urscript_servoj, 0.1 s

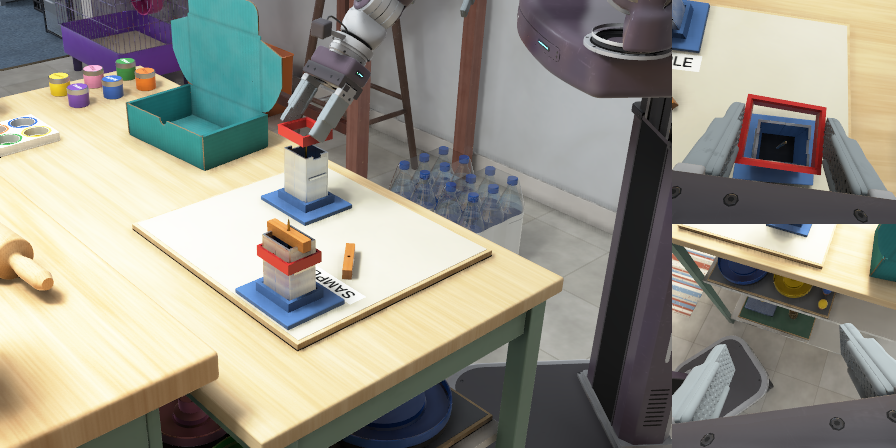R joints 50 -3 36 136 64 47 4, 272 -215 1075, 39 56 -73, 88 -45 13, 94. L joints -21 8 93 36 115 -36 106, 540 135 976, 54 36 -76, 54 -84 -1, 68. Torso joints 801. Base. Camera 605 1477 1532, -8 -87 -48, -100 8 1
servoj([0.8789, -0.0521, 0.6236, 2.3714, 1.1154, 0.8196, 0.0723]) # right
rq_move(0) # right
servoj([-0.3580, 0.1366, 1.6246, 0.6200, 2.0036, -0.6230, 1.8423]) # left
rq_move(71) # left
set_torso([0.801])
set_base([0.000, 0.000, 0.0000])

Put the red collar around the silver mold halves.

servoj([0.8795, -0.0519, 0.6237, 2.3717, 1.1153, 0.8199, 0.0714]) # right
servoj([-0.3794, 0.2131, 1.6118, 0.5738, 2.0062, -0.6582, 1.9000]) # left
rq_move(98) # left
set_base([0.000, 0.000, -0.0002])
